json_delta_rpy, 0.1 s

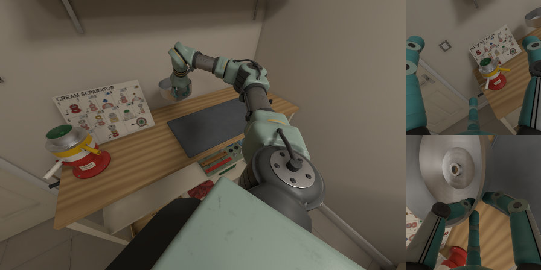R 603 -530 252, 41 -23 -88, -77 42 -47, 17, tips 0 -3 145, 19 13 148, -19 12 147. L 441 185 518, 80 -60 -9, -60 -80 3, 142, tips 0 82 147, 71 -41 147, -71 -41 147. Base. Head -52 45. Camera 76 -65 618, 43 -56 -71, -79 -62 0

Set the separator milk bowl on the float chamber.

{"right": {"position": {"x": 9.4, "y": 25.4, "z": 2.3}, "rotation": {"roll": 0.0, "pitch": 0.0, "yaw": 2.1}, "grip": 0.01}}
